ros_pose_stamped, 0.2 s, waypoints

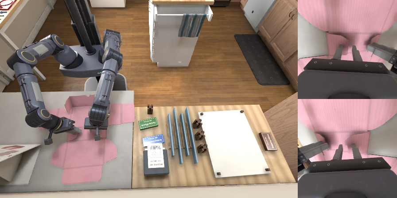R 667 -52 35, 3 34 -94, -8 -94 -34, 30. L 676 51 34, -3 -34 -94, -7 -94 34, 31. Base. Camera 998 286 839, -50 11 -86, 18 98 2
right_pose: {position: {x: 0.6669, y: -0.0522, z: 0.0351}, orientation: {x: -0.984, y: 0.039, z: -0.008, w: 0.174}}
right_gripper: {position: 0.0296}
left_pose: {position: {x: 0.6757, y: 0.0506, z: 0.0339}, orientation: {x: 0.984, y: -0.039, z: -0.008, w: 0.173}}
left_gripper: {position: 0.0306}
base: {forward: 0.0000, left: 0.0000, turn_left: 0.000}

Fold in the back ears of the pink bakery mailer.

right_pose: {position: {x: 0.6663, y: -0.0542, z: 0.0386}, orientation: {x: -0.981, y: 0.040, z: -0.009, w: 0.188}}
right_gripper: {position: 0.0295}
left_pose: {position: {x: 0.6757, y: 0.0526, z: 0.0374}, orientation: {x: 0.981, y: -0.038, z: -0.009, w: 0.188}}
left_gripper: {position: 0.0305}
base: {forward: 0.0000, left: 0.0002, turn_left: 0.000}
